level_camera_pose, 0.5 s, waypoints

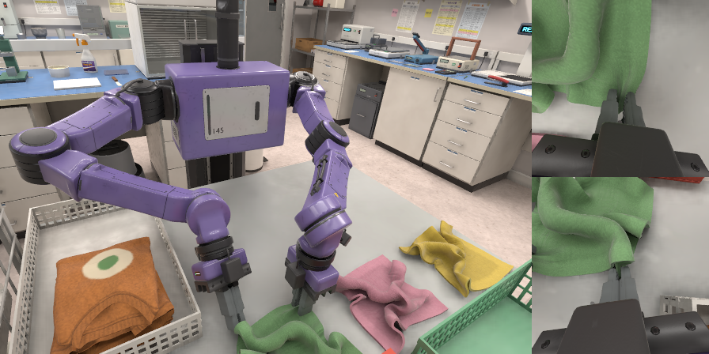R -29 516 345, 32 77 -55, -73 -18 -67, 4. L 99 523 391, -6 100 -3, -49 0 87, 12. Base. Camera 1319, 3 51 86, 100 -5 0
R493629336532577445427482433004 L525631348494600497451500587012 B500500500

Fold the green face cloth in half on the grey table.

R493629336532578446428482433006 L526632347495600496450501587006
